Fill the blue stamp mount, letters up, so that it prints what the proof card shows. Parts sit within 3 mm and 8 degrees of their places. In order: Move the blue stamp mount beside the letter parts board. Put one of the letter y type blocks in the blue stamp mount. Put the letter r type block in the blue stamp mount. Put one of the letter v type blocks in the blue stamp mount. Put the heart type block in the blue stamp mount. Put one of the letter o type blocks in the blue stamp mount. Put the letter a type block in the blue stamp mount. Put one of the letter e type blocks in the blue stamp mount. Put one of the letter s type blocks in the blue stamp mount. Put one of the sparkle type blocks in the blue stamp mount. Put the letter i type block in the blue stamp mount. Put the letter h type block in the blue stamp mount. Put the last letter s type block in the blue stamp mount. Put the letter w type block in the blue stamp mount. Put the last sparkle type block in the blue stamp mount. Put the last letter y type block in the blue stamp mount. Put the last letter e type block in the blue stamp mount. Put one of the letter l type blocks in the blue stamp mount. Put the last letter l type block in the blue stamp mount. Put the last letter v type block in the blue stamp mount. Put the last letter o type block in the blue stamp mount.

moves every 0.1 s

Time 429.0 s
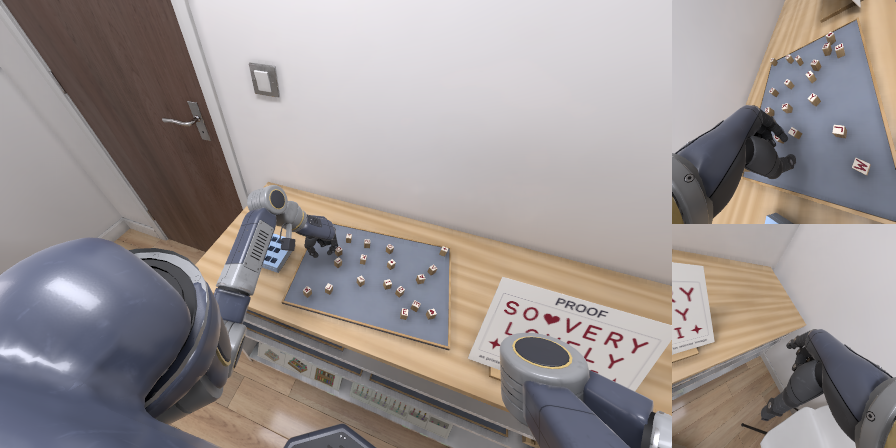C547 R634610235500600500598500519072t515488623i515606624m506544575r490540566l478539560e567600273 L493655365500600501402500481012t515472624i515433625m507456574r490460566l479461559e446628294 E532547

L548500473499531500500e503492520
L548500473499531500500
L547500473500530500500
L547500472500530499500
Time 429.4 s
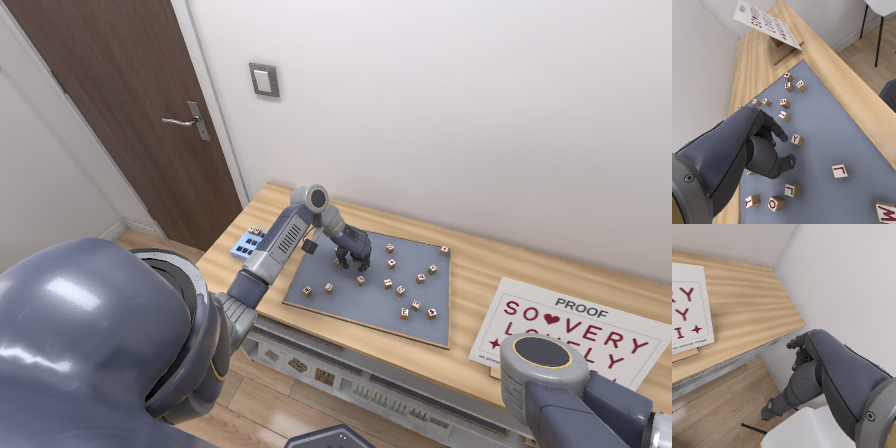C547 R634610235500600500598500519072t515488623i515606624m506544575r490540566l478539560e567600273 L514655354499600500404499528012t515472624i515433625m507456574r490460566l479461559e449624304 E532547

L547499473500531499500
L548499473500531500500
L548500473500530500500
L547500473500530499500
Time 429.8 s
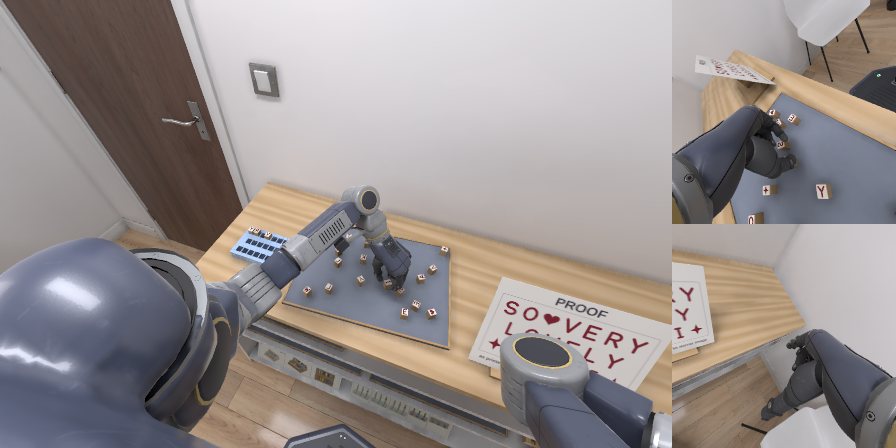C547 R634610235500600500598500519072t515488623i515606624m506544575r490540566l478539560e567600273 L535656342499600500427499568012t515472624i515433625m507456574r490460566l479461559e461617315 E532547

L547500473500530499500
L545500474500529499500
L542500475500527499500
L533503480500522500500
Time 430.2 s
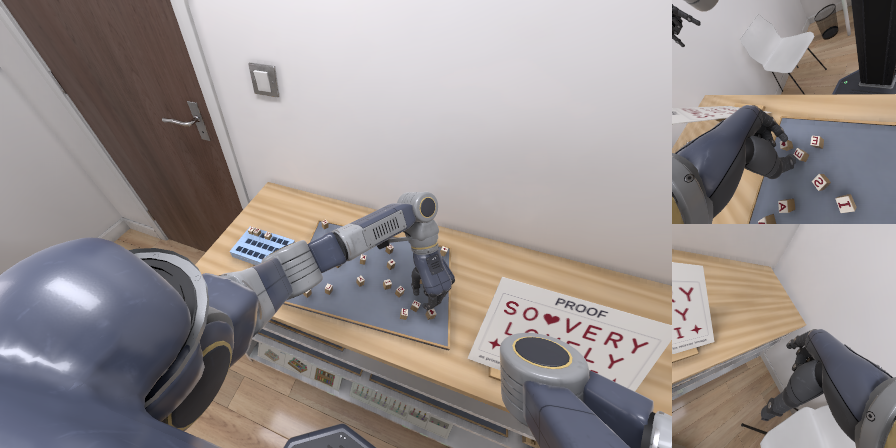C547 R634610234500600500598500519072t515488623i515606624m506544575r490540566l478539560e567600273 L555656331500600500463500593012t515472624i515433625m507456574r490460566l479461559e482607322 E532547

L521509488500514500500
L509510494500506499500
L502505498
hold
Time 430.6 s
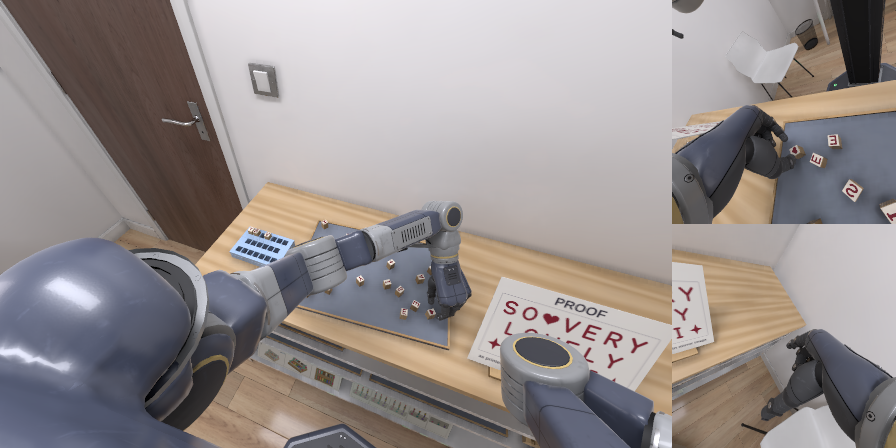C547 R634610234500600500598500519072t515488623i515606624m506544575r490540566l478539560e566600273 L561659328500600500476500597012t515472624i515433625m507456574r490460566l479461559e491604321 E532547

L498499500501500500500
hold
L499500499500500500500
hold
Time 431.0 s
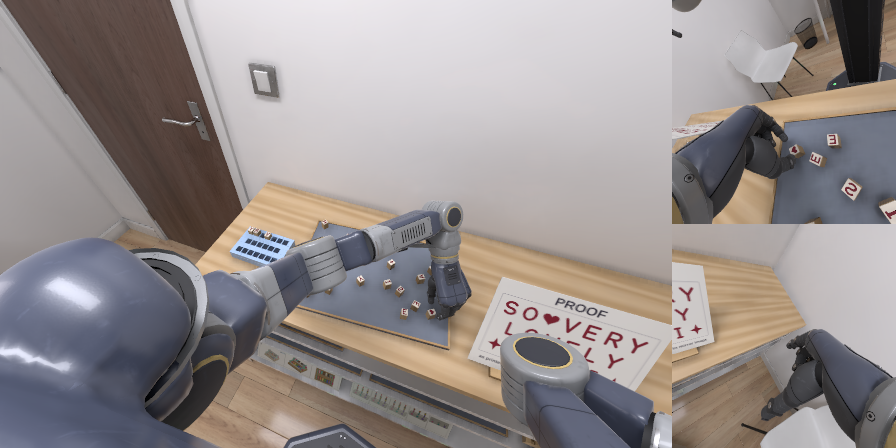C547 R634610234500600500598500519072t515488623i515606624m506544575r490540566l478539560e567600273 L561659328500600500476500597012t515472624i515433625m507456574r490460566l479461559e491604321 E532547

L499499499
hold
hold
L498499500
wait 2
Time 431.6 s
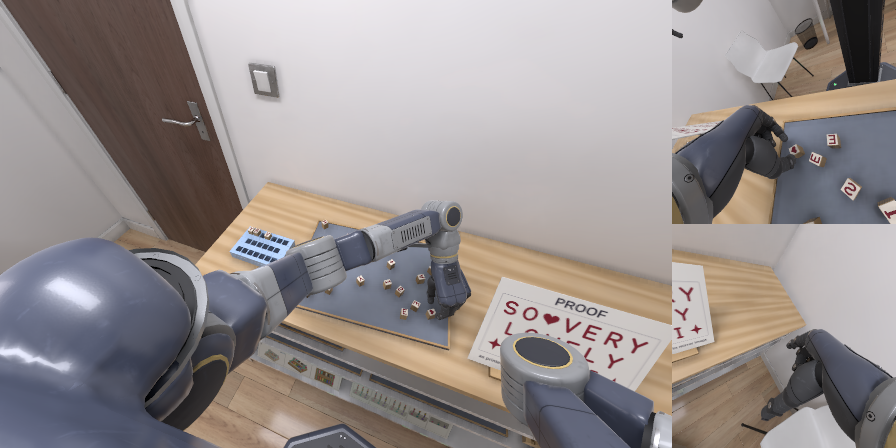C547 R634610234500600500598500519072t515488623i515606624m506544575r490540566l478539560e567600273 L561659328500600500476500597012t515472624i515433625m507456574r490460566l479461559e491604321 E532547

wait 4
L498503499t501503500i500498500
L498507499500499500500e500499501
L499511499t500502500
L499513500
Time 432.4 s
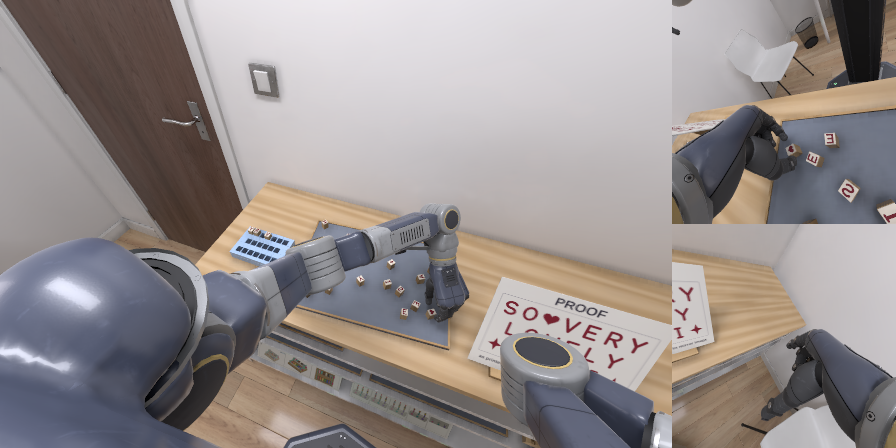C547 R634610234500600500598500519072t515488623i515606624m506544575r490540566l478539560e567600273 L561662328500600500475500597015t515475624i515432625m507456574r490460566l479461559e491604321 E532547

L499512499
L499509499
L499504499
hold
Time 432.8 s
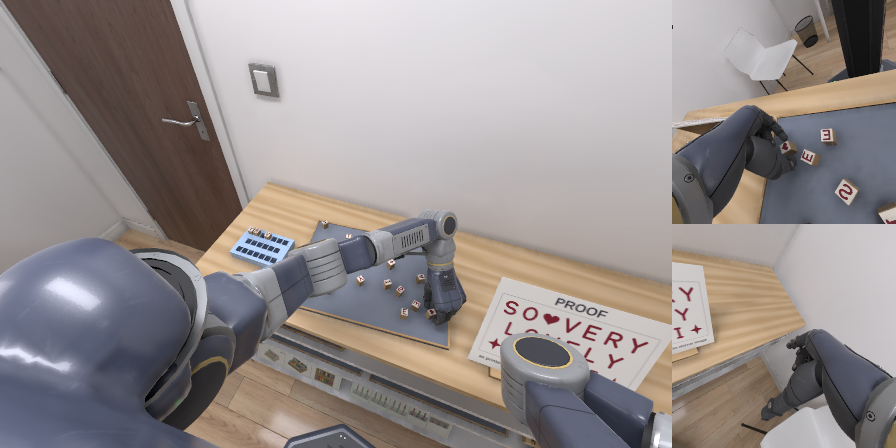C547 R634610234500600500598500519072t515488623i515606624m506544575r490540566l478539560e567600273 L561666328500600500475500597016t515475624i515431625m507456574r490460566l479461559e491604320 E532547

hold
Lt500495500i500504500
hold
Lt500495500
Lt500496500i500504500
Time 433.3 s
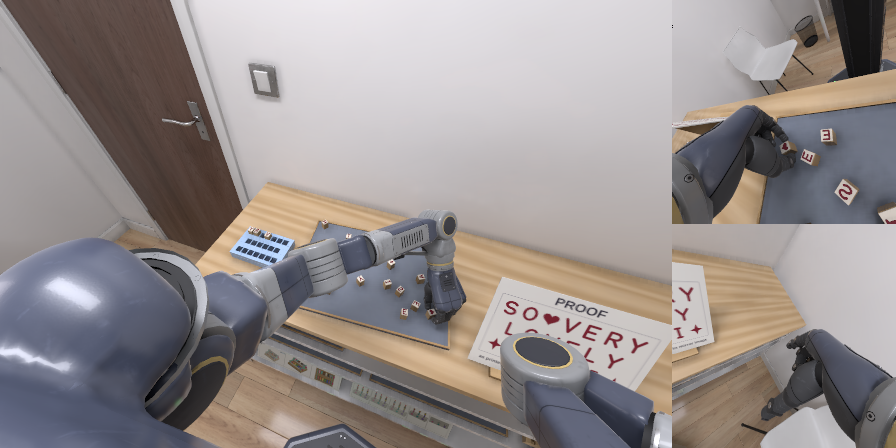C547 R634610234500600500598500519072t515488623i515606624m506544575r490540566l478539560e567600273 L561666328500600500475500597009t515470624i516435625m507456574r490460566l479461559e491604320 E532547

Lt500496500
Lt500496500i500504500
Lt500496500i500504500
Lt500499500i500501500
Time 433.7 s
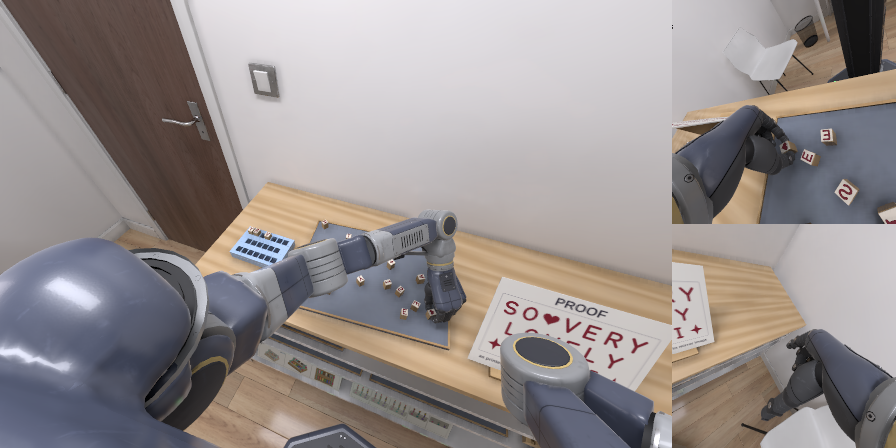C547 R634610234500600500598500519072t515488623i515606624m506544575r490540566l478539560e567600273 L561666328500600500475500597004t515467625i515438626m507456574r490460566l479461559e491604320 E532547

Lt501495498i501505498m500500498r500500498l500500499
Lt501493498i501506498m500500497r500500497l500500497
L499494499t501492498i501507498m500500497r500500497
L499484499t500492498m500500497r500500497l501499498
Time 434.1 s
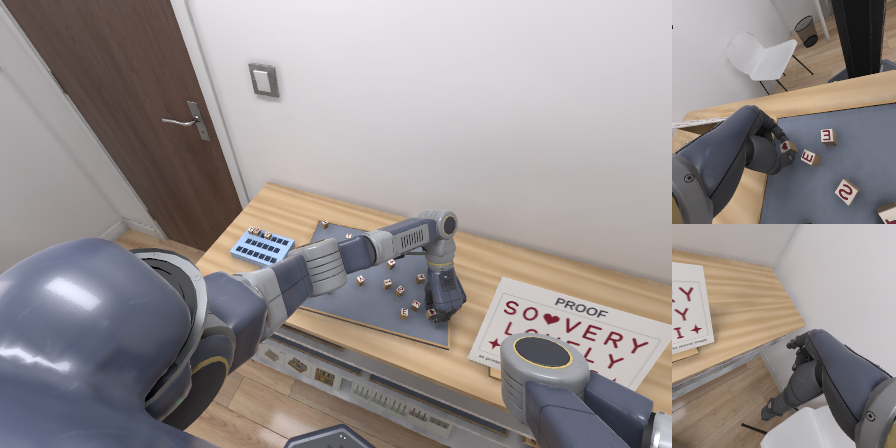C547 R634610234500600500598500519072t515488623i515606624m506544575r490540566l478539560e567600273 L561665328500600500475500597003t515466624i516439625m507456572r490460564l479461557e491604320 E532547

L496476502500496500500m500500497r500500497l501499498
L491471505500490500500t500493498i501507498m500500497r500500497l500499498
L485476508500483500500
L479487512500476500500t501493498m500500497r500499497l500500498
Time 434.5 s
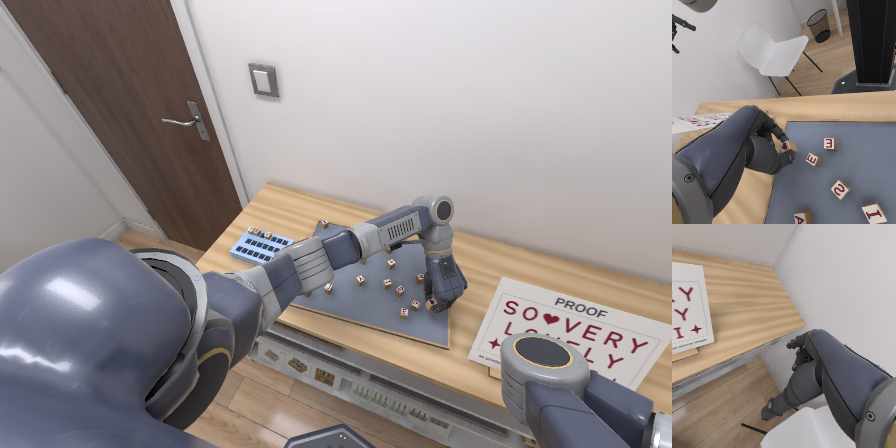C547 R634610234500600500598500519072t515488623i515606624m506544575r490540566l478539560e566600273 L557655330500600501462500592003t515465624i516439625m507456568r490460560l478459554e483607322 E532547

L475497513499471500500e460521493
L475500514499469500500m500500497l500499498e461521489
L475500514500469500500
L475500515500470500500r500499499
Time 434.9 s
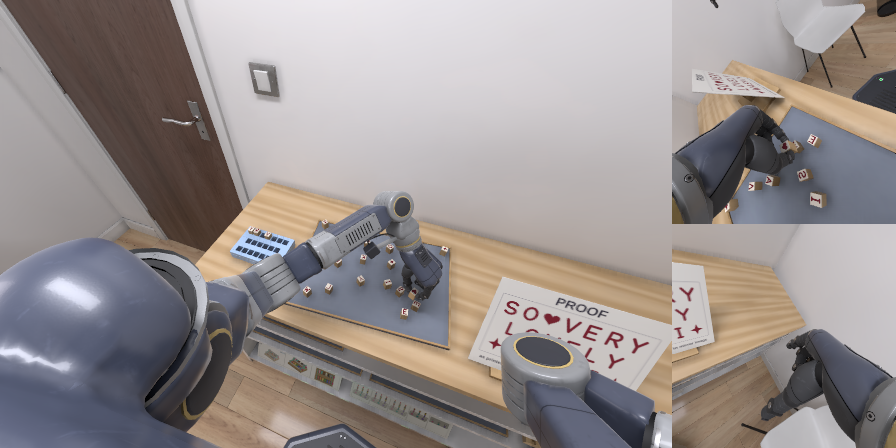C547 R634610234500600500598500519072t515488623i515606624m506544575r490540566l478539560e567600273 L547654337500600500425500566003t515465624i516439625m507456565r490459558l478459552e466616317 E532547

L476500515500470500500
L476500514500469500500
L475499514500469500500
L475499514500470500500
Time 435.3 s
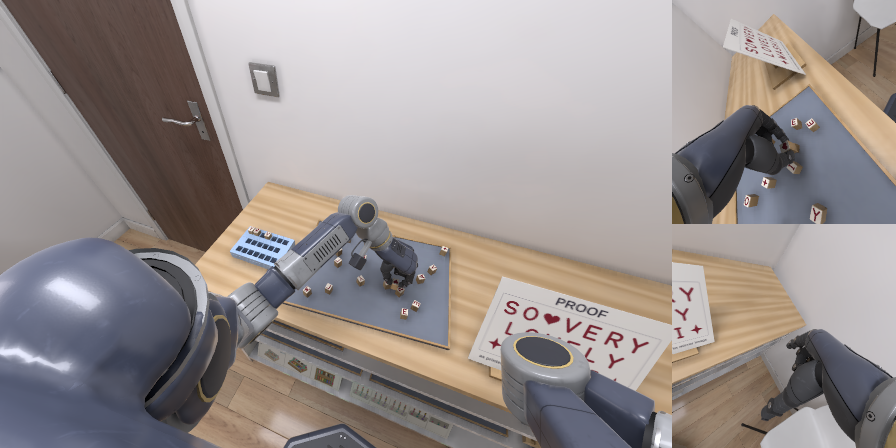C547 R634610235500600500598500519072t515488623i515606624m506544575r490540566l478539560e567600273 L538654343501600500405501531003t515465624i516439625m507456565r490458557l478458552e457624305 E532547

L476500514500470501500
L476500514500470501500
L476499515500470500500
L476499514500470500500
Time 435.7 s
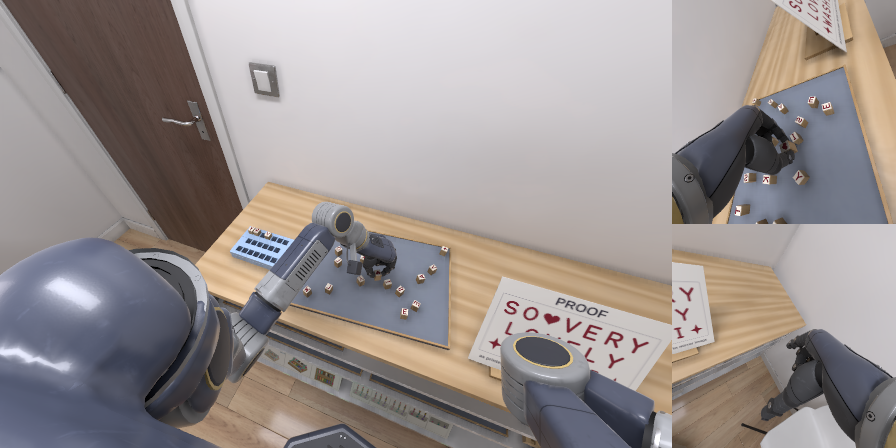C547 R634610235500600500598500519072t515488623i515606624m506544575r490540566l478539560e567600273 L526654350501600499402501479003t515465624i516439625m507456565r490458557l478458552e454630293 E532547

L475500514500470501500
L475500514500470501500
L476500515501469500500
L476500514501469500500
